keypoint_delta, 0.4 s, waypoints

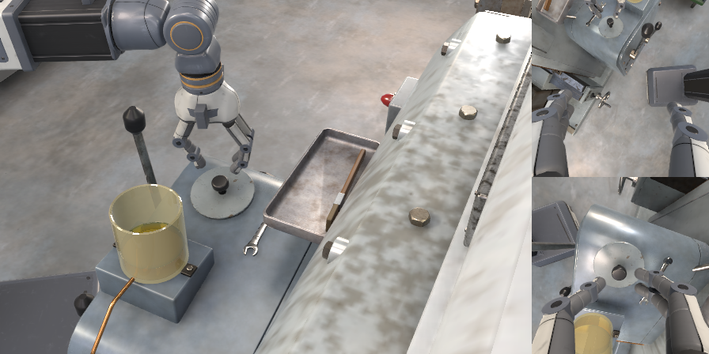R -81 667 794, 8 100 4, 99 -7 -12, 40, tips 0 -29 146, 12 28 147, -12 28 146. L -173 474 1072, 13 95 -28, -99 13 -4, 126, tips 0 75 145, 12 -74 147, -12 -74 147. Camera 1693, -1 66 75, 100 1 0

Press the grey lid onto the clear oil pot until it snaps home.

R501528498512499499488501501t500509497i500493498m500494499 L500500500
